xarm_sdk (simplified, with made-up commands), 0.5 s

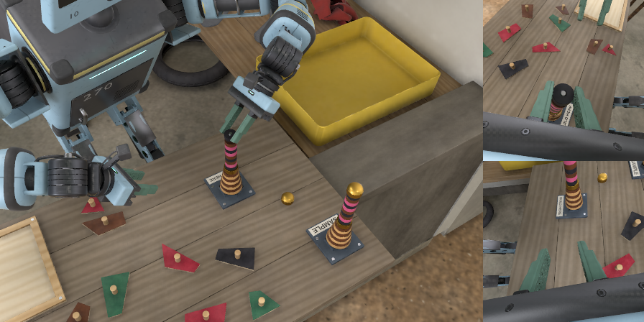R 487 -148 187, 0 70 -71, 100 0 0, 41. L 531 69 227, -1 -73 -69, -100 1 0, 28. Base. Camera 1081 -412 1033, -46 43 -78, 67 74 1
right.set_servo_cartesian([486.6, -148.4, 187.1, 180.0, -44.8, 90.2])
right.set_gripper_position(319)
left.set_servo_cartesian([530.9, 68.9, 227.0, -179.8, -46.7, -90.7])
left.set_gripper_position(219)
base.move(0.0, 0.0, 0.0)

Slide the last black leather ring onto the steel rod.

right.set_servo_cartesian([487.0, -148.1, 187.2, 180.0, -44.8, 90.2])
left.set_servo_cartesian([530.3, 73.0, 228.5, -174.9, -51.5, -94.9])
left.set_gripper_position(149)
